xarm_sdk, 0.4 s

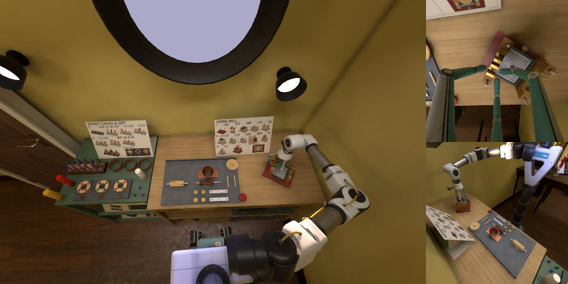R 502 -480 116, -2 4 -100, -59 -81 -2, 32, tips 0 -36 199, 13 8 199, -13 8 199. Base. Camera 45 -18 1184, 54 -4 -84, -8 -100 -1
arm.set_servo_cartesian([501.8, -479.5, 116.2, -179.0, 2.1, -36.2])
arm.set_gripper_position(153)
arm.move_thumb(0.0, -35.7, 199.2)
arm.move_index(13.5, 7.7, 199.4)
arm.move_middle(-13.2, 7.6, 199.3)
base.move(0.0, 0.0, 0.0)

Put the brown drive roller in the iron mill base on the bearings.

arm.set_servo_cartesian([502.2, -479.3, 123.8, -179.1, 2.2, -36.2])
arm.set_gripper_position(161)
arm.move_thumb(0.0, -32.1, 199.2)
arm.move_index(19.0, 11.2, 199.4)
arm.move_middle(-19.2, 11.1, 199.3)
base.move(-0.1, 0.1, 0.0)
